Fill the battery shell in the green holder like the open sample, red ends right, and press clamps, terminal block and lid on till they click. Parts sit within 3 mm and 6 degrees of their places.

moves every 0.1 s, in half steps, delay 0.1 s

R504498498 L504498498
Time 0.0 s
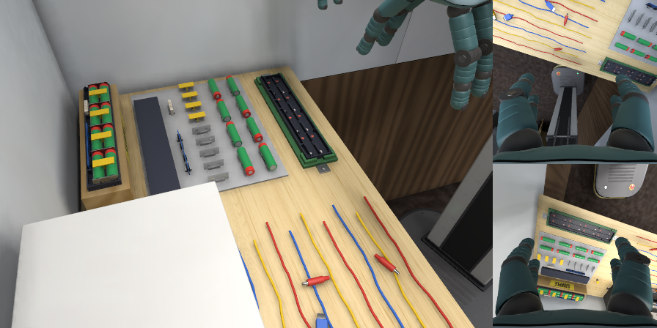C548 R529571429500600500557500418112t519434631i519566631m481566631r481434631e588541470 L551559345500600500443501582111t519566631i519434631m481434631r481566631e616501304

B504500503
B513500511
B525500522
B535500531
B542500537
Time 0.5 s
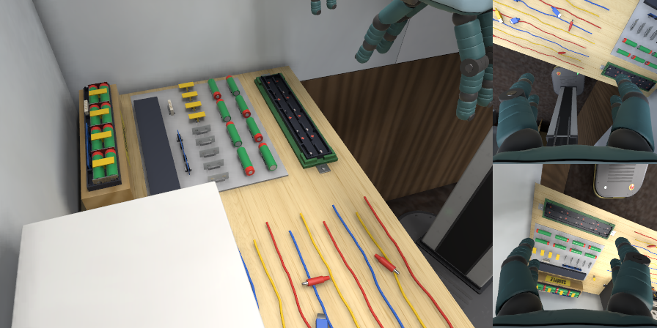C548 R520570417500600500562500422112t519434631i519566631m481566631r481434631e576541461 L547558334500600499438501579111t519566631i519434631m481434631r481566631e613501296

R495502493 L495504493 B546500540
B545500539
B540500534
B531500527
B520500518
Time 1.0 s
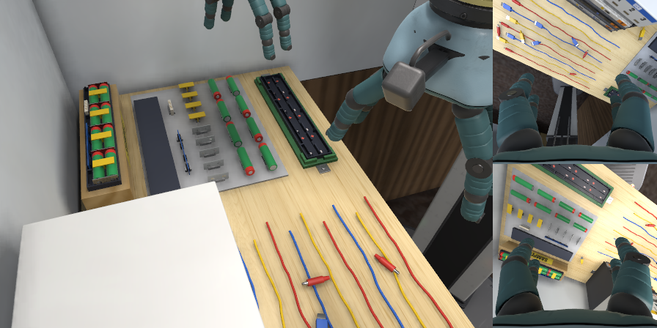C548 R499571383501600500572500431112t519434631i519566631m481566631r481434631e550541436 L536559305501600500428500570111t519566631i519434631m481434631r481566631e609501278

B508500508
hold
hold
hold
L500502494
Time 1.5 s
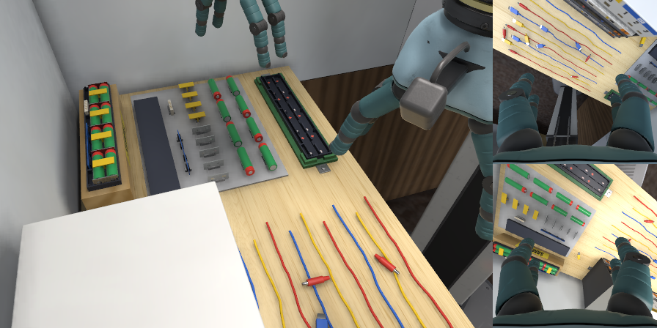C548 R499571382500600500573500432112t519434631i519566631m481566631r481434631e548541434 L537559304500600499427501569111t519566631i519434631m481434631r481566631e609501276

hold
hold
hold
hold
L505498502
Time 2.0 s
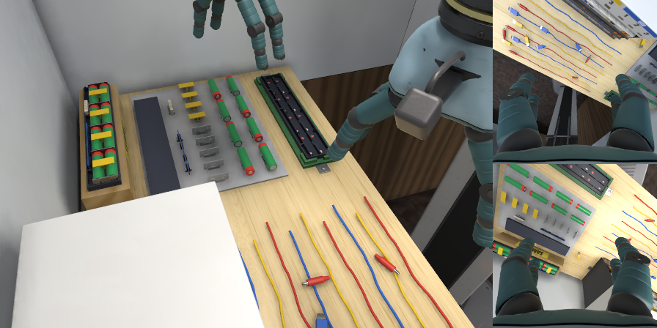C548 R498571381500600500573500432112t519434631i519566631m481566631r481434631e548541433 L537559303500600500427501569111t519566631i519434631m481434631r481566631e609501276

R503508501e497510497 L504510500e499510503
R502526499e497526497 L502526499e499528503
R501544497e497542499 L502544499e499544503
R502554499e500550500 L502554499e499552503
R503554501e500552500 L504554500e499552503
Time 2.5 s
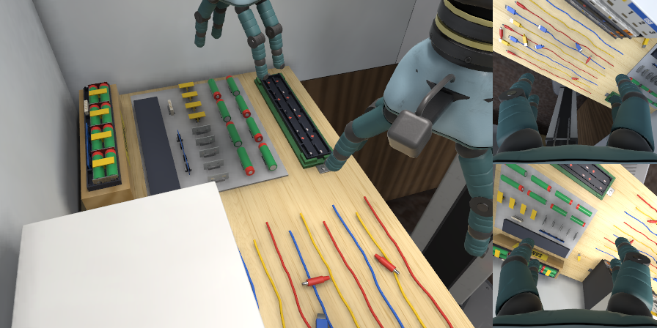C548 R498578381500600500573500432112t519434631i519566631m481566631r481434631e548547433 L537566303500600500427501569111t519566631i519434631m481434631r481566631e609507276

R504546500e497550499 L504546500e498550501
R504530500e495540498 L504530500e498538501
hold
hold
hold
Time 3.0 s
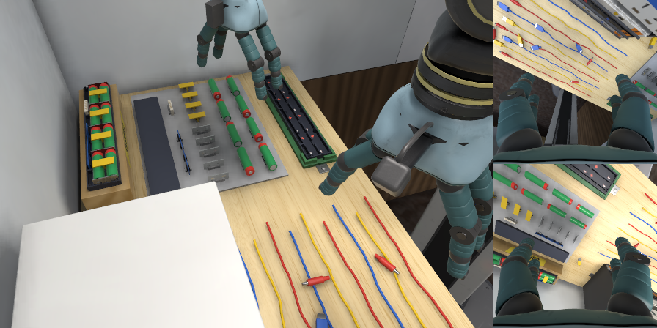C548 R498584381500600500573500432112t519434631i519566631m481566631r481434631e547555433 L537572303500600500427501569111t519566631i519434631m481434631r481566631e609514276

hold
R502506499500506500500
R496530491498524501500e511518480
R490570476498554501500e527540452
R492606460498576501500e542554426
R500612450500578500500e546552418
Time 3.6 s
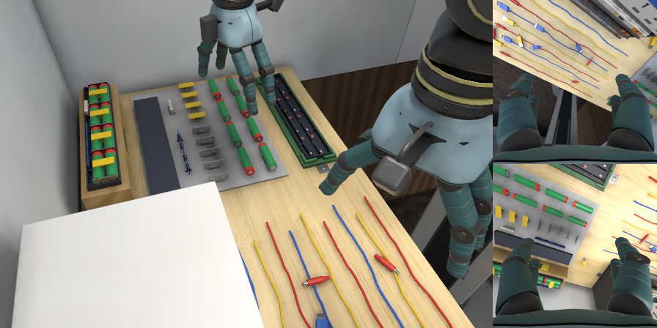C548 R496592379501600499558499418112t519434631i519566631m481566631r481434631e549558430 L537572303500600500427501569111t519566631i519434631m481434631r481566631e609514276

R508584457503558501500e535536435
R509544475e519518464
hold
R504502500
hold
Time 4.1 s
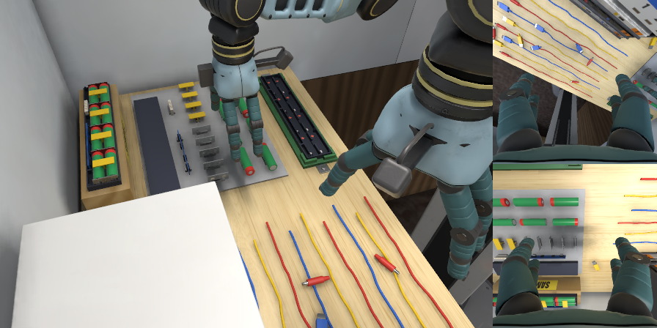C548 R497605372500600500529500404112t519434631i519566631m481566631r481434631e556565418 L537572303500600500427501569111t519566631i519434631m481434631r481566631e609514276

hold
hold
hold
R504498500
R506498500
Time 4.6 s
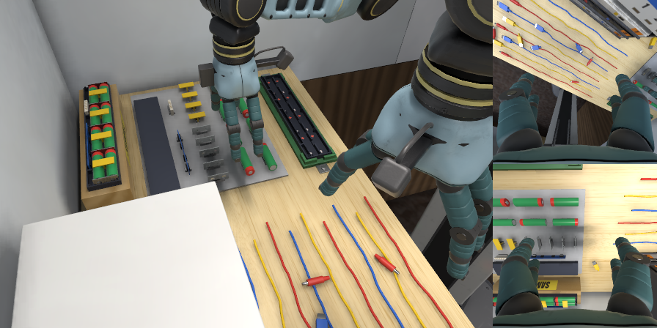C548 R497605372500600500529500404112t519434631i519566631m481566631r481434631e556565419 L537572303500600500427501569111t519566631i519434631m481434631r481566631e609514276

hold
hold
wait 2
R500502500t500506500i500494500m500494500r500506500
R500506500t500512500i500488500m500488500r500512500
R497508499t500512500
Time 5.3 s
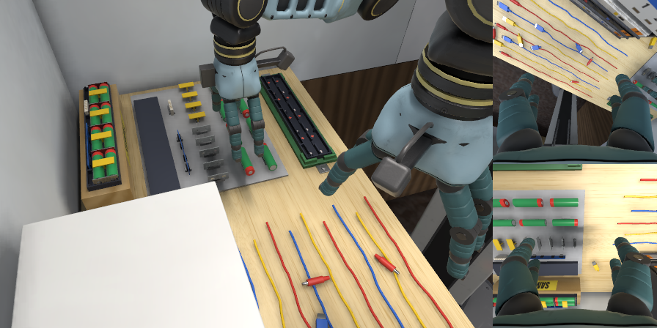C548 R497606372500600500529500404105t519440631i519561632m481561632r481439632e556565418 L537572303500600500427501569111t519566631i519434631m481434631r481566631e609514276

R497512499t500511500i500489500m500489500r500511500
R497514497t500511500i500489500m500489500r500511500
R495518498t500511500i500489500m500489500r500511500
R495520498t500511500i500489500m500489500r500511500
R494522496t500511500i500489500m500489500r500511500
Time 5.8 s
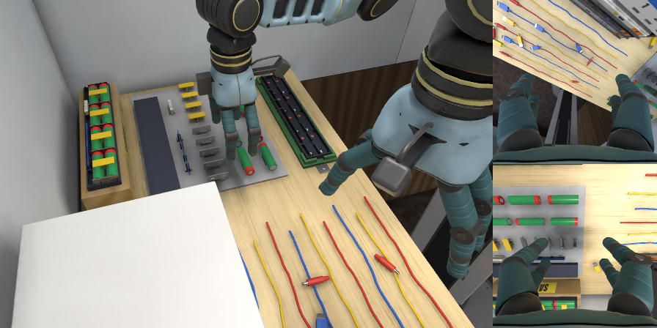C548 R495610371500600500529500404071t519457631i519545632m481545632r481455632e556565418 L537572303500600500427501569111t519566631i519434631m481434631r481566631e609514276

R494522496t500511500i500489500m500489500r500511500
R492522497t500512500i500489500m500489500r500511500
R492524497t500512500i500489500m500489500r500511500
R492524497t500513500i500488500m500488500r500512500
R492524497t500513499i500487499m500487499r500513499
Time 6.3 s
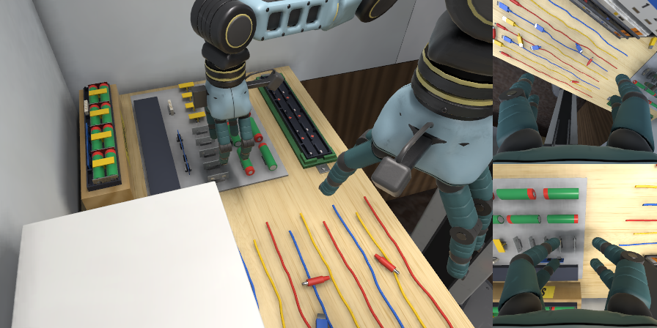C548 R493615371500600500529500404038t519475632i519529632m481529632r481471632e554565416 L537572303500600500427501569111t519566631i519434631m481434631r481566631e609514276

R492524497t500506499i500487499m500487499r500513499
R492522497t500506500i500494500m500494500r500506500
R492522497t500503500i500495500m500495500r500505500
R495522498t500503500i500495499m500495499r500505499
R495520498t500512495i500480492m500480492r500520492
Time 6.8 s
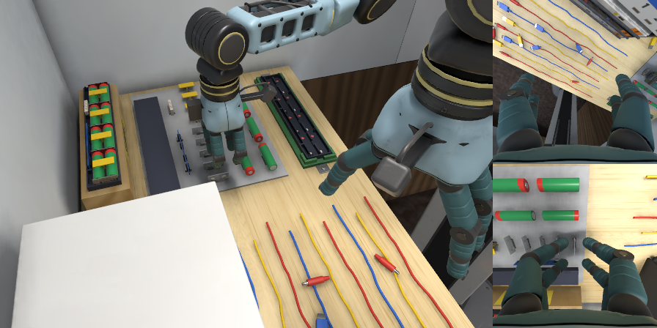C548 R491621370500600500529500404017t519485631i519518631m481518631r481482631e553565415 L537572303500600500427501569111t519566631i519434631m481434631r481566631e609514276

R495518498t500504499i500493498m500493498r500507498
R495516498t500498501i500502501m500502501r500498501
R495514498
R497514499
R497512499
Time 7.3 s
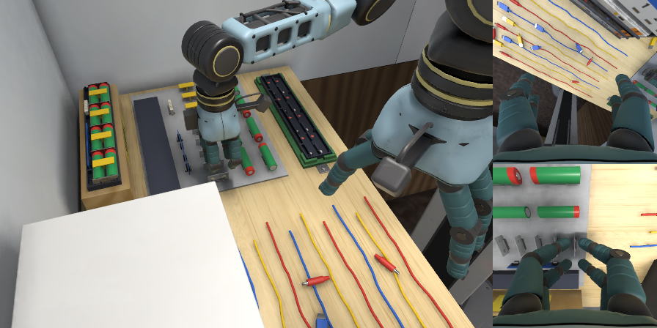C548 R489625369500600500529500404011t519486631i519513630m481514630r481486630e552565414 L537572303500600500427501569111t519566631i519434631m481434631r481566631e609514276

R499510498
R499506498
R499506498
hold
R500502500
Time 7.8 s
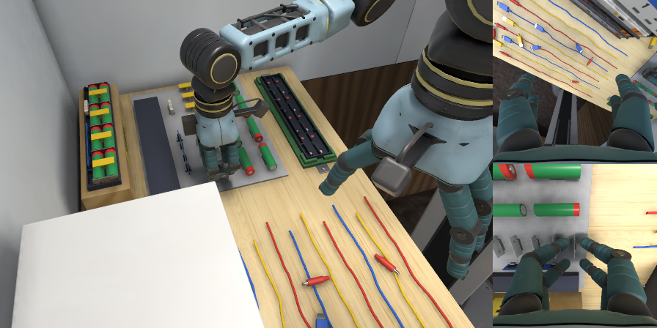C548 R488627369500600500529500404014t519485631i519515631m481515631r481485631e551565412 L537572303500600500427501569111t519566631i519434631m481434631r481566631e609514276

hold
hold
R503500501
hold
R502502499
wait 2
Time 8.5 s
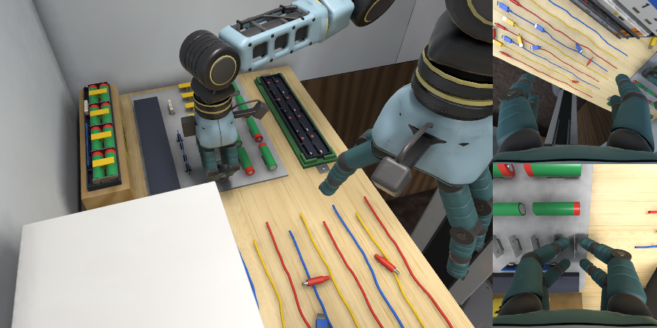C548 R488628369500600500529500404014t519485631i519515631m481515631r481485631e551565412 L537572303500600500427501569111t519566631i519434631m481434631r481566631e609514276

hold
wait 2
R503508501500502500500
R503516501
R503520501
R503520501
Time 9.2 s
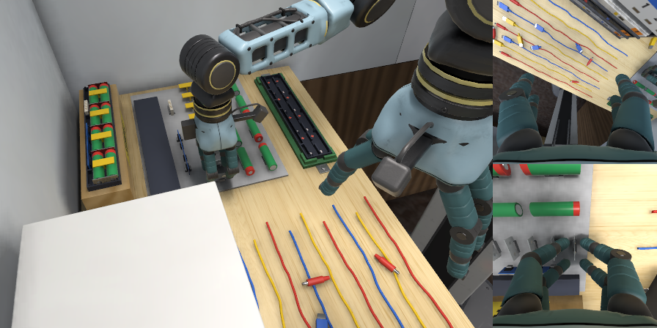C548 R488630369500600500529500404014t519485631i519515631m481515631r481485631e551565412 L537572303500600500427501569111t519566631i519434631m481434631r481566631e609514276

R503514501
R503508501t500505500i500496500m500496500r500504500
hold
Rt500505500i500496500m500496500r500504500
Rt500505500i500496500m500496500r500504500
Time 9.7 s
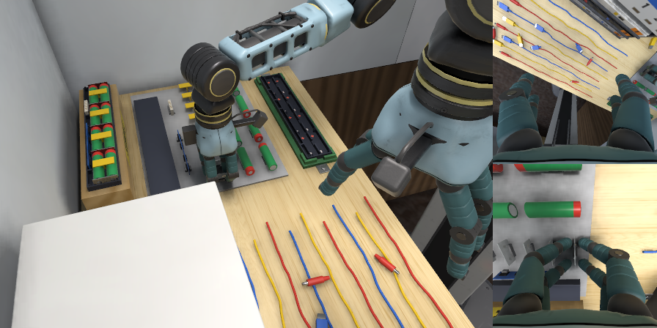C548 R488633369500600500529500404006t519490631i519512631m481512631r481488631e551565411 L537572303500600500427501569111t519566631i519434631m481434631r481566631e609514276

R502498499t500505500i500496500m500496500r500504500
Rt500505500i500496500m500496500r500504500
Ri500496500m500496500r500504500
R503492501t500500499i500501500m500498500r500504500
R503486501t500504498i500496498m500496498r500503498
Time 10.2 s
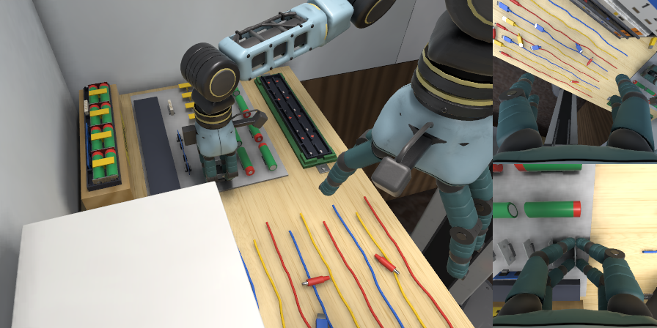C548 R488632369500600500529500404000t519493632i519509631m481508631r481493631e551565411 L537572303500600500427501569111t519566631i519434631m481434631r481566631e609514276

R502474499t500509496i500489495m500489495r500510495
R507468501t500513494i500481491m500483491r500516491
R526466506501500502500t500513494i500481490m500482491r500517491e521506515
R553470517499500503500t500512494i500481490m500483491e545508529
R592478526498500505500e580510551
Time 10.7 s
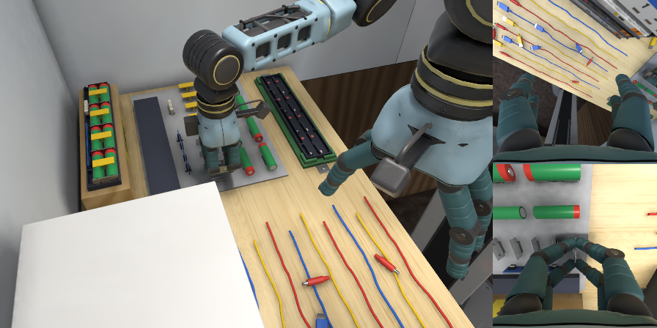C548 R492626370499600500529500404000t519496631i519508631m481506630r481494630e555566415 L537572303501600500427501569111t519566631i519434631m481434631r481566631e609514276

R624484536499500507500e608502570
R649492543499500507500e629490578
R657496547497500508500e636474579
R650502545497500508500e632460570
R635506541498500505500
